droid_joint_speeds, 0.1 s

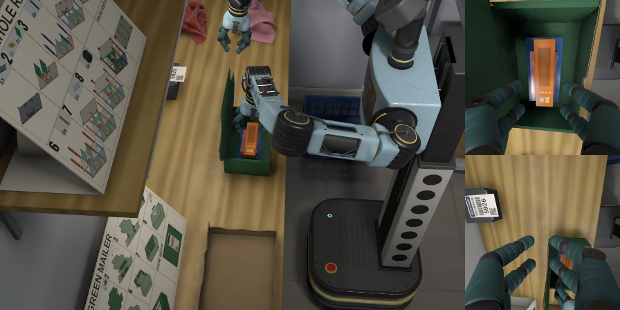R joints 123 44 -109 90 -73 89 46, 527 -220 1070, 13 -1 -99, -99 4 -13, 19, tips 19 -18 131, 19 17 131, -19 18 131, -19 -18 131. L joints 107 13 -111 94 101 -71 75, 457 -9 915, 9 -1 -100, -99 4 -9, 49, tips 19 33 131, 19 -33 131, -19 -33 131, -19 33 131. Torso joints 659. Base. Camera 372 1148 2235, 8 -62 -78, -100 -9 -3

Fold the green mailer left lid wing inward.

[-0.04, -0.23, 0.03, -0.05, 0.04, -0.05, 0.17, 0.82, 0.000, 0.000, 0.000, 0.000, 0.000, 0.000, 0.000, 0.000, 0.000, 0.000, 0.000, 0.000, 0.17, 0.75, -0.07, 0.45, -0.02, -0.08, -0.31, 0.55, 0.000, 0.000, 0.000, 0.000, 0.000, 0.000, 0.000, 0.000, 0.000, 0.000, 0.000, 0.000, 0.006, 0.000, 0.000, 0.00]
